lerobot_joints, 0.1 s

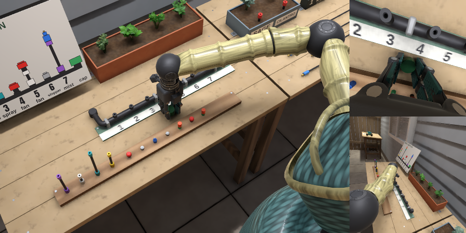R joints 95 27 78 100 93 79 -115, 728 9 24, 0 0 -100, 13 -99 0, 32. Torso joints 565. Camera -13 351 1159, 51 -25 -82, -44 -90 0
{"j1.pos": 94.6, "j2.pos": 27.3, "j3.pos": 77.6, "j4.pos": 99.9, "j5.pos": 92.5, "j6.pos": 79.2, "j7.pos": -115.3, "grip.pos": 28, "t1.pos": 565.0}

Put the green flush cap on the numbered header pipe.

{"j1.pos": 95.0, "j2.pos": 27.3, "j3.pos": 77.8, "j4.pos": 100.0, "j5.pos": 92.9, "j6.pos": 79.6, "j7.pos": -115.4, "grip.pos": 0, "t1.pos": 565.1}
